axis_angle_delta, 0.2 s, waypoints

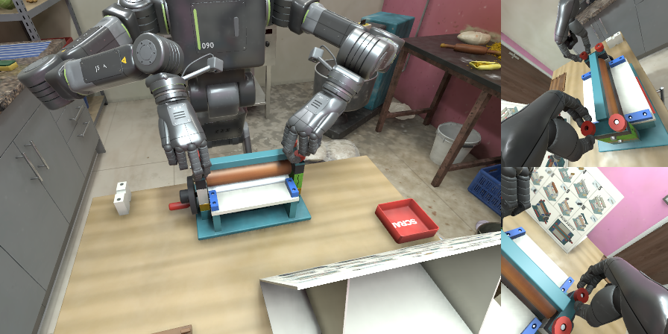R 513 -125 1059, -1 0 -100, 98 20 -1, 17, tips 15 32 124, 24 65 125, 6 64 124, -10 40 63, -21 39 57. L 518 99 1059, -1 1 -100, -30 95 1, 18, tips 15 -31 123, 24 -65 125, 6 -63 124, -10 -40 64, -21 -39 57. Base. Camera 966 -114 1429, -75 17 -64, 23 97 -1

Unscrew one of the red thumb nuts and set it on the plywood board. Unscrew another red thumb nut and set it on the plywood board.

right position: 0.0 0.0 0.1; rotation: 0.01 -0.02 1.00 23.7; gripper: 0.2; thumb: 0.2 1.7 -0.6; index: -0.1 -1.0 -0.3; middle: 0.0 -0.6 -0.2; ring: 0.0 0.0 -0.2; little: 0.1 0.0 -0.2
left position: -0.1 -0.1 0.0; rotation: -0.01 -0.02 1.00 23.8; gripper: 0.3; thumb: 0.2 -1.1 -0.3; index: -0.1 0.7 -0.2; middle: 0.0 0.6 -0.3; ring: 0.0 0.0 -0.3; little: 0.1 0.0 -0.1
base: 0.0 0.0 0.0
